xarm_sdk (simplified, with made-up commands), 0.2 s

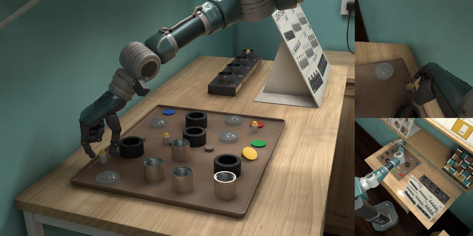R 572 -645 33, 0 0 -100, 81 -58 0, 17, tips 15 24 124, 15 69 125, 6 44 74, -10 40 66, -21 39 59. Base. Camera 1167 64 494, -71 -58 -39, -62 78 -3
arm.set_servo_cartesian([572.2, -644.9, 33.2, -180.0, 0.3, 54.3])
arm.set_gripper_position(148)
arm.move_thumb(14.8, 24.5, 124.4)
arm.move_index(15.2, 68.7, 125.4)
arm.move_middle(5.8, 43.6, 74.0)
arm.move_ring(-9.9, 39.8, 65.7)
arm.move_little(-21.2, 38.7, 59.4)
base.move(0.0, 0.0, 0.0)

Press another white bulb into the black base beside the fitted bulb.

arm.set_servo_cartesian([572.3, -644.8, 33.2, -180.0, 0.3, 54.3])
arm.set_gripper_position(71)
arm.move_thumb(14.8, 30.3, 124.4)
arm.move_index(15.2, 63.9, 125.4)
arm.move_middle(5.7, 43.5, 74.0)
arm.move_ring(-10.0, 39.8, 65.8)
arm.move_little(-20.9, 38.6, 59.3)
